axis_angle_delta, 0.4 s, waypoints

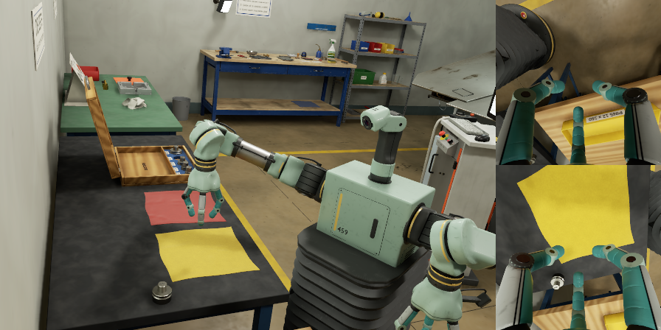R 419 -332 151, 0 0 -100, -25 97 0, 50, tips 0 -33 147, 28 16 146, -29 17 147. L 419 329 150, 0 0 -100, 26 97 0, 49, tips 0 33 147, 28 -16 146, -28 -16 146. Base. Camera 1203 489 761, -71 -61 -36, -68 73 10

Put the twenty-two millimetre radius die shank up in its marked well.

right position: 14.2 5.7 -4.2; rotation: -0.01 0.00 -1.00 8.6; gripper: 6.2; thumb: 0.0 -0.6 0.0; index: 0.6 0.3 0.0; middle: -0.5 0.3 0.0
left position: 0.0 0.0 0.0; gripper: 4.9; thumb: 0.0 0.0 0.0; index: 0.0 0.0 0.0; middle: 0.0 0.1 -0.1
base: 0.0 0.0 0.0
